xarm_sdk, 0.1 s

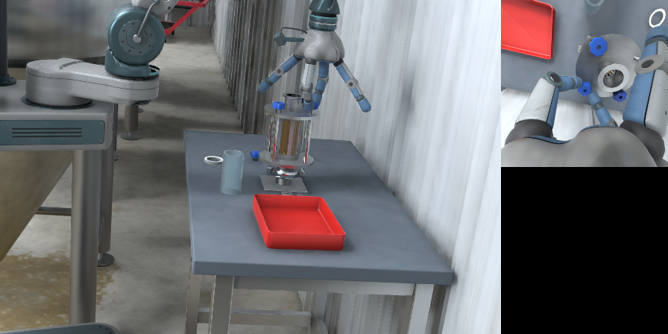R 582 -155 212, 0 0 -100, 70 72 0, 21, tips 0 -19 157, 119 0 142, 0 21 157, -119 0 142. Camera -151 -1603 577, 36 88 -31, 93 -35 10
arm.set_servo_cartesian([581.6, -154.7, 211.7, 180.0, -0.3, 135.9])
arm.set_gripper_position(110)
arm.move_thumb(0.0, -18.6, 157.1)
arm.move_index(119.2, 0.0, 142.4)
arm.move_middle(0.0, 21.1, 157.1)
arm.move_ring(-119.2, 0.0, 142.4)

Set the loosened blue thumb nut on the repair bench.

arm.set_servo_cartesian([581.7, -154.7, 212.6, 180.0, -0.3, 141.9])
arm.set_gripper_position(33)
arm.move_thumb(0.0, -9.5, 152.7)
arm.move_index(112.2, 0.0, 147.4)
arm.move_middle(0.0, 5.9, 149.7)
arm.move_ring(-112.2, 0.0, 147.4)
